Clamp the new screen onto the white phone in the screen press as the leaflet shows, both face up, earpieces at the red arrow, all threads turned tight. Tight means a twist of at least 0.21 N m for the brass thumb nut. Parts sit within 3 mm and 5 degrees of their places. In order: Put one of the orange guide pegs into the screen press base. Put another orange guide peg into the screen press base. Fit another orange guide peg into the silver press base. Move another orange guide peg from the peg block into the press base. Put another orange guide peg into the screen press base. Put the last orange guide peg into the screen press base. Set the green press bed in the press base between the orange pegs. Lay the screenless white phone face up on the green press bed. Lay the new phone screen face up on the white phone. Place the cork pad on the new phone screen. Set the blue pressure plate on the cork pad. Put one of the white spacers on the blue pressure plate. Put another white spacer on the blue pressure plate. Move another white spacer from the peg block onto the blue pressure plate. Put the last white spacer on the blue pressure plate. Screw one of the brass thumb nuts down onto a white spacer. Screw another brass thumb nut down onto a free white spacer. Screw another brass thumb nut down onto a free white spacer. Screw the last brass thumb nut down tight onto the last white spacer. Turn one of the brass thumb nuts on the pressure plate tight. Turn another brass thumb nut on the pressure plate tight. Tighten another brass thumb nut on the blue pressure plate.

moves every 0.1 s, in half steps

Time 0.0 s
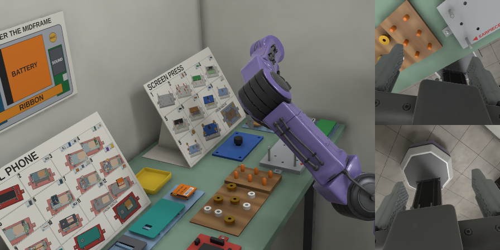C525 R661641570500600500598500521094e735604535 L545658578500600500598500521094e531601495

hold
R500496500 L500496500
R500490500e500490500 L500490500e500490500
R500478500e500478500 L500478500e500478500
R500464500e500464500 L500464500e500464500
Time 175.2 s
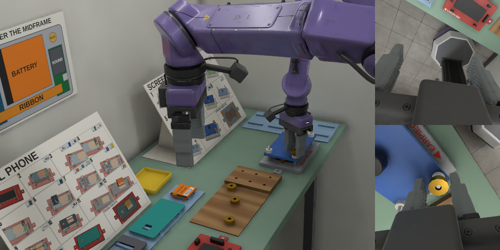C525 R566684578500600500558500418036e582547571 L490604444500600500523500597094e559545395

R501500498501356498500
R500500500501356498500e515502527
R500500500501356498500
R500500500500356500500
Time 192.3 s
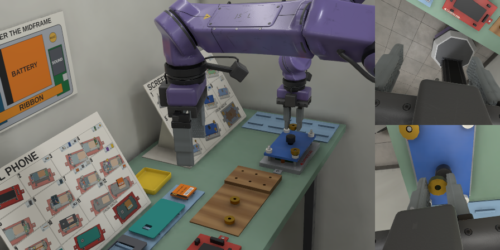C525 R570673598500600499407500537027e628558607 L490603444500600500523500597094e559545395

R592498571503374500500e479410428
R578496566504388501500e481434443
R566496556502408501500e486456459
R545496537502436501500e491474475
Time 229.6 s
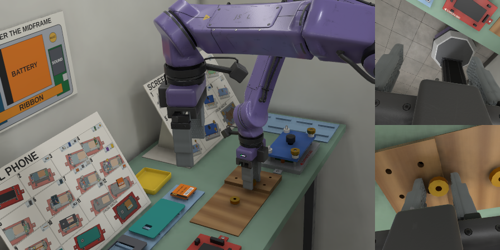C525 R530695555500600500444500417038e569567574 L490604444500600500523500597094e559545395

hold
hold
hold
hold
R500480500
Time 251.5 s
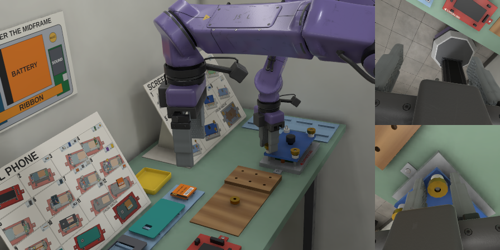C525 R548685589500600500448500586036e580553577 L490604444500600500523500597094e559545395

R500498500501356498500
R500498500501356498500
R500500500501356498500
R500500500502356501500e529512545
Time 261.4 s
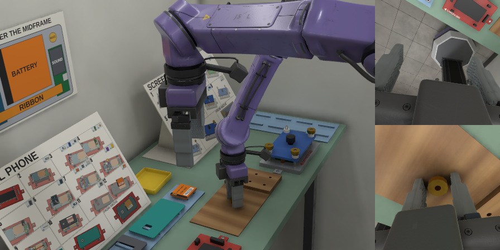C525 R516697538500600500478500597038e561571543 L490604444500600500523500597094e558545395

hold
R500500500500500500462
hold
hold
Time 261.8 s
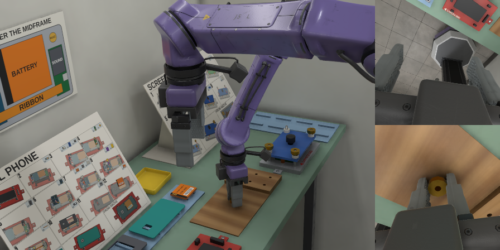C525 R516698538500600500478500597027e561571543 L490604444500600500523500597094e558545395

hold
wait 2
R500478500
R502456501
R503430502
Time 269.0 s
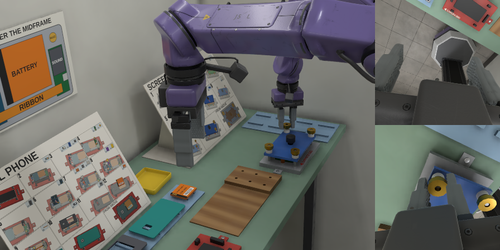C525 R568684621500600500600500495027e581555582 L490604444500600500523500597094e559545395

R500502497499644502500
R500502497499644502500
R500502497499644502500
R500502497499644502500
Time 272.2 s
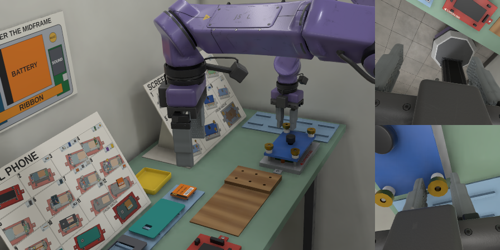C525 R568684621500600500415500552036e603556600 L490604444500600500523500597094e559545395

R500500500503356500500
R500500500501356498500
R500500500501356498500
R500500503500364500500
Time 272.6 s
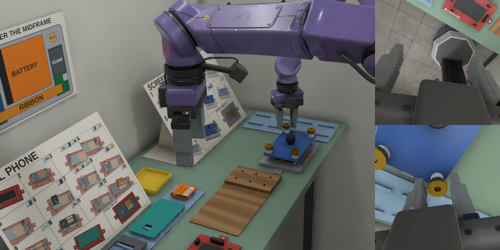C525 R568684621500600500403500476036e611559605 L490604444500600500523500597094e559545395

R500500503500400500500
R500500500500442500500
hold
hold
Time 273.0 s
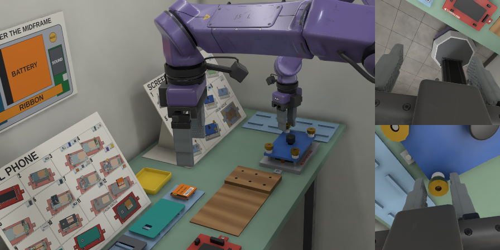C525 R568684621500600500422500437036e617562608 L490603444500600500523500597094e559545395

hold
hold
R502500501500544500464
R502500501500588500500
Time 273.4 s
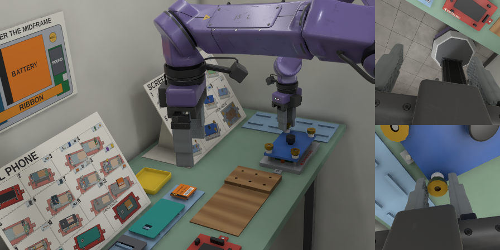C525 R568684621500600500420500440027e617562608 L490604444500600500523500597094e559545395

R500500500500624500500
R500500500500638500500
R500500500500644500500
R499500502500644500500
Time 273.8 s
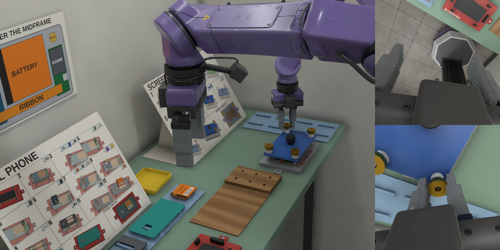C525 R568684621500600500400500505026e608557603 L490604444500600500523500597094e559545395

R499500502500644500500
R499500502500644500500
R499500502500644500500
R500500500500644500500
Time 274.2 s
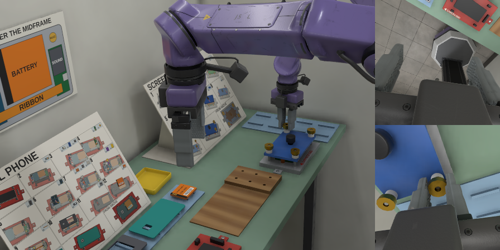C525 R568684621500600500433500574025e600555598 L490604444500600500523500597094e559545395

R500500500500644500500
R500500500500644500500
R500500500500644500500
R500500500500644500500
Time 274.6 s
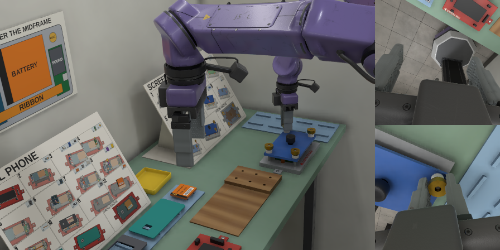C525 R568684621500600500505500600025e593554592 L490604444500600500523500597094e559545395

R500500500499644502500
R500500500499644502500
R500500500499644502500
R498500499499644502500
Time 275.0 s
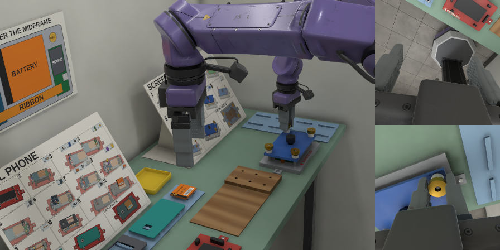C525 R568684621500600500574500567025e587554587 L490604444500600500523500597094e559545395

R498500499499644502500
R498500499499644502500
R498500499499644502500
R498500499499644502500
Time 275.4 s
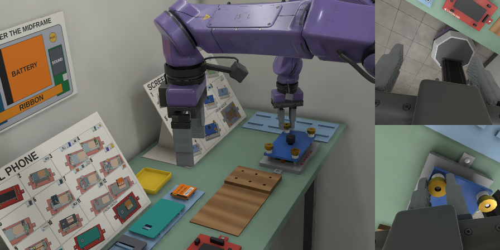C525 R568684621500600500600500495025e581556582 L490603444500600500523500597094e559545395

R498500499502644501500
R498500499500644500500
R498500499500644500500
R498500499500646500500
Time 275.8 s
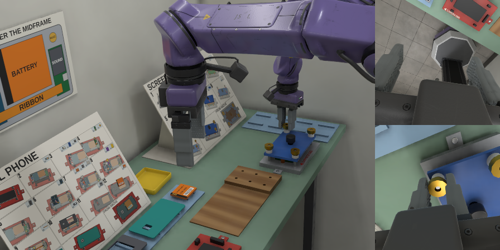C525 R568684621500600500568500426025e576558577 L490603444500600500523500597094e559545395

R498500499502646501500e469520466
R498500499502638501500
R497500500500600500500
R497500500500552500511
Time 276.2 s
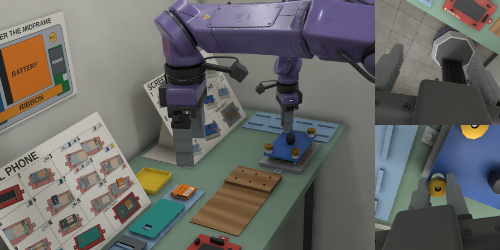C525 R569684621500600500501500400025e571561572 L490603444500600500523500597094e559545395

R497500500500482500500
R500500500500422500500e510490513
R502500501502382501500
R502500501502364501500
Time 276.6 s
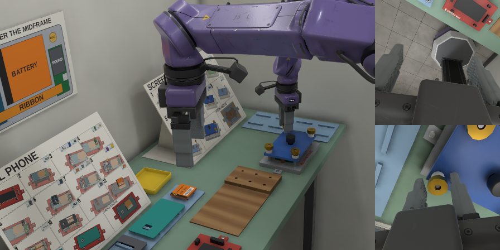C525 R568684621500600500525500403036e572560573 L490604444500600500523500597094e559545395

R502500501500358500500
R500498500501356498500
R498498499501356498500
R500498500501356498500
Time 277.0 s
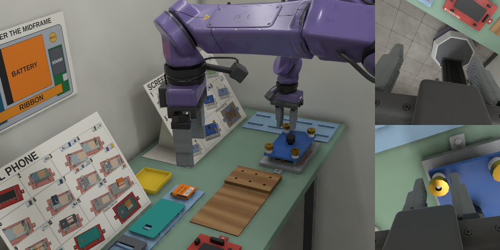C525 R568684621500600500585500448036e577557579 L490604444500600500523500597094e558545395

R500500500500356500500
R500500500500354500500
R500500500500354500500
R500500500500356500500
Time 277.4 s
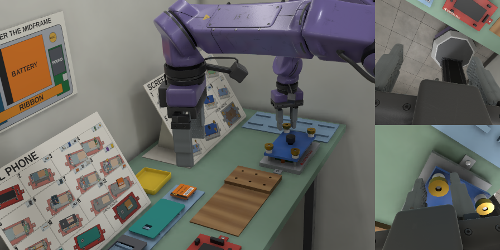C525 R568684621500600500597500524036e583555584 L490604444500600500523500597094e558545395

R500500500500356500500e534494529
R500500500501356498500
R500500500501356498500
R500500500501356498500
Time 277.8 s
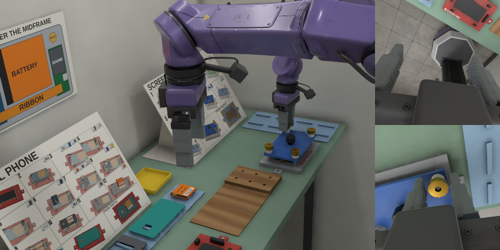C525 R568684621500600500552500585036e588554589 L490604444500600500523500597094e559545395

R500500500500356500500
R500498500500356500500
R502500501500356500500
R500500500500356500500
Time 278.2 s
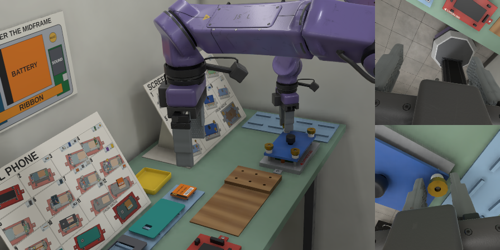C525 R568684621500600500476500597036e595554594 L490604444500600500523500597094e559545395

R500500500502356501500
R500500500502356501500
R500500500503356500500
R500500500501356498500
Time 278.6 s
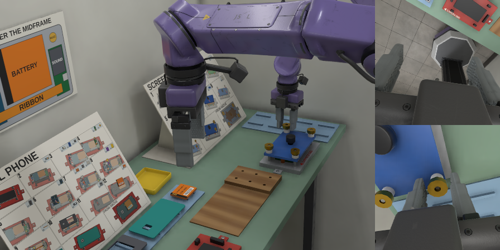C525 R568684621500600500415500552036e602556600 L490604444500600500523500597094e559545395

R502500501501356498500
R502500501500356500500
R502500501500356500500
R500500500500364500500
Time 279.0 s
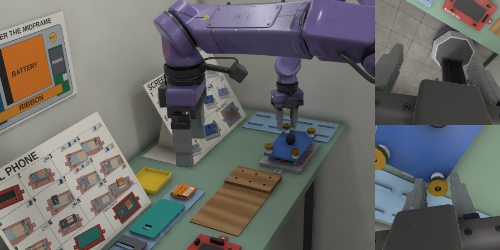C525 R568684621500600500403500476036e612559605 L490604444500600500523500597094e559545395

R500500500502400501500
R500500500502442501500
hold
R500500500
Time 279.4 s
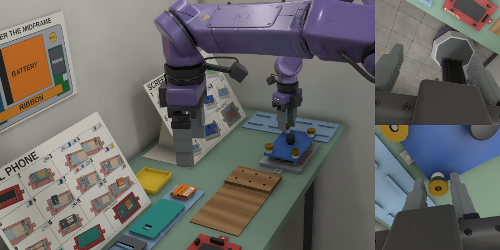C525 R568684621499600500422500438036e617562608 L490604444500600500523500597094e559545395

hold
hold
R500500500500544500464
R500500500500588500500
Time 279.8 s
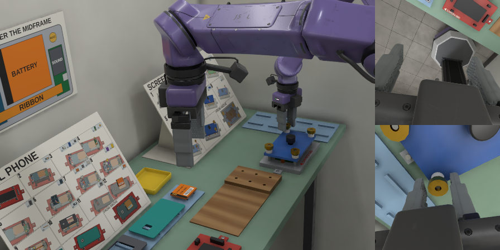C525 R568684621499600500420499440026e616561608 L490604444500600500523500597094e559545395

R500500500500622500500
R500500500500638500500
R500500500500642500500
R500500500500644500500
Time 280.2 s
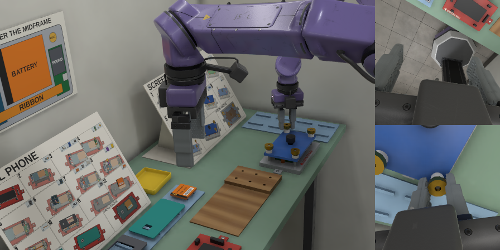C525 R568684621500600500400500505025e608557603 L490604444500600500523500597094e559545395

R500500500500644500500
R500500500500644500500
R500500500499644502500
R498500499499644502500
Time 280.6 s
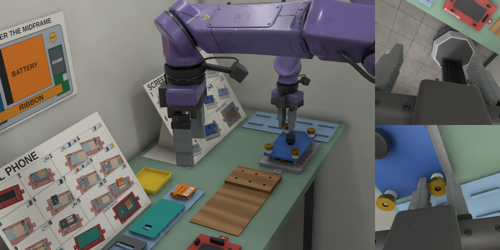C525 R568685621500600500433500574025e599555598 L490604444500600500523500597094e559545395

R498500499499644502500
R498500499500644500500
R497500500500644500500
R497500500499644502500
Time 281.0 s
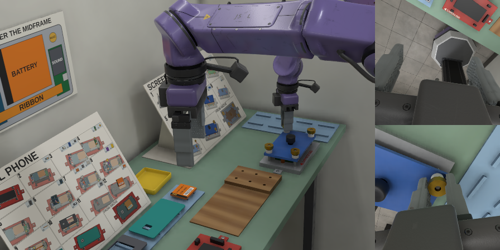C525 R568685621500600500505500600025e593554592 L490603444500600500523500597094e559545395

R497500500499644502500
R497500500499644502500
R497500500499644502500
R497500500499644502500
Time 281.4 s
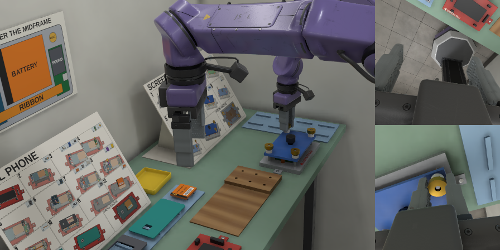C525 R568685621500600500574500567025e587555587 L490603444500600500523500597094e559545395

R497500500499644502500
R497500500499644502500
R497500500499644502500
R497500500499646502500
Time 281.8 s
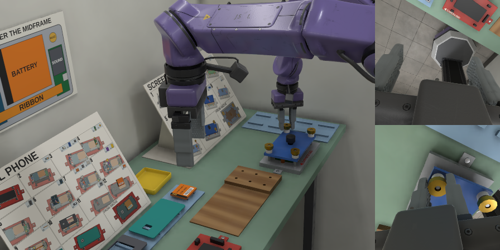C525 R568685621500600500600500496025e581556582 L490603444500600500523500597094e559545395

R497500500500646500500
R497500500500644500500e462518461
R497500500500644500500
R497500500500644500500
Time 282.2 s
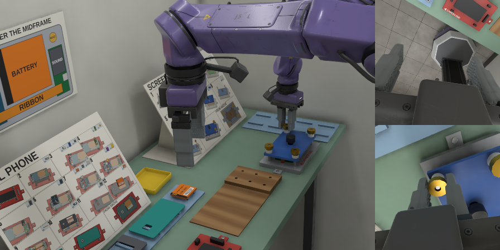C525 R568685621500600500567500426025e575559577 L490603444500600500523500597094e559545395

R498500499500644500500
R498500499500638500500
R498500499500600500500e480514477
R498500499500552500511
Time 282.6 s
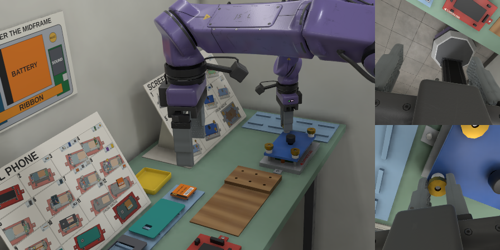C525 R568685621500600500501500400025e571561572 L490603444500600500523500597094e559545395

R498500499500482500500
R500500500500422500500
R502500501500382500500e520486523
R502500501500364500500
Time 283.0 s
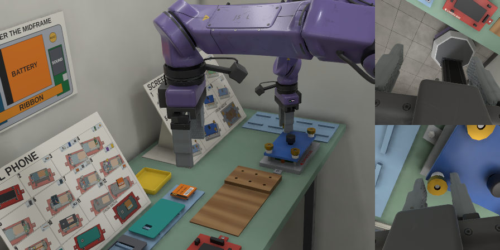C525 R568685621500600500524500403036e572560573 L490604444500600500523500597094e559545395

R502500501500358500500
R500498500500356500500
R500498500500356500500
R500498500502354501500
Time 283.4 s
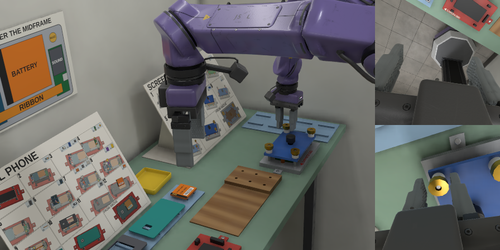C525 R568685621500600500585500448036e577558578 L490604444500600500523500597094e559545395

R500500500503354500500
R500500500503356500500
R500500500501356498500
R500500500501356498500
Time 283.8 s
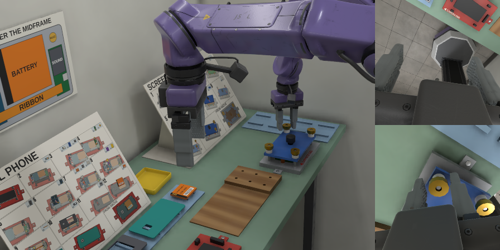C525 R568685621500600500597500523036e583555584 L490604444500600500523500597094e559545395

R500500500500356500500e532494530
R500500500500356500500
R500500500500356500500
R500500500501356498500
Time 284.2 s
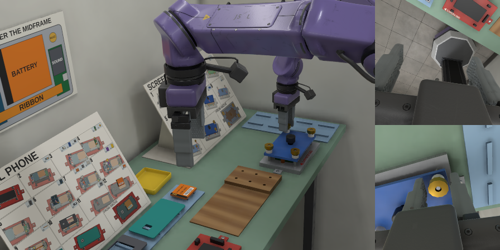C525 R568685621500600500552500585036e588554589 L490604444500600500523500597094e559545395

R500500500501356498500
R500498500501356498500
R502500501501356498500
R500500500500356500500
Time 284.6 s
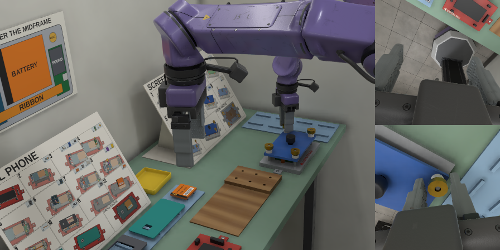C525 R568685621500600500477500597036e594554594 L490604444500600500523500597094e559545395

R500500500500356500500
R500500500500356500500
R500500500500356500500
R500500500503356500500
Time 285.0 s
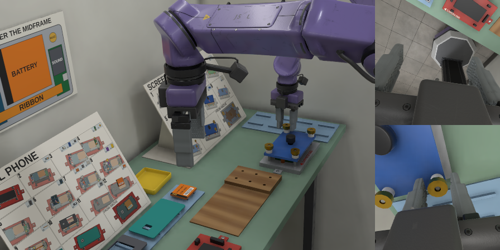C525 R568685621500600499415500552036e602556599 L490604444500600500523500597094e559545395

R502500501503356500500
R500500500502356501500
R500500500500356500500
R502500501500364500500
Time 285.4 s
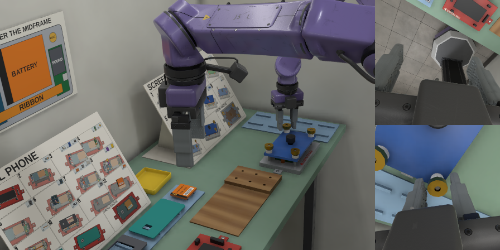C525 R568685621500600500403500476036e610559605 L490604444500600500523500597094e559545395

R502500501500400500500
R500500500500442500500
hold
hold
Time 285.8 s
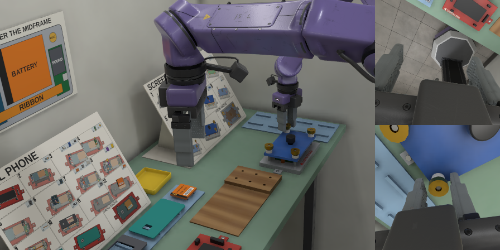C525 R568685621500600500422500437036e616562608 L490603444500600500523500597094e559545395

hold
hold
R500500500500544500464
R500500500500588500500
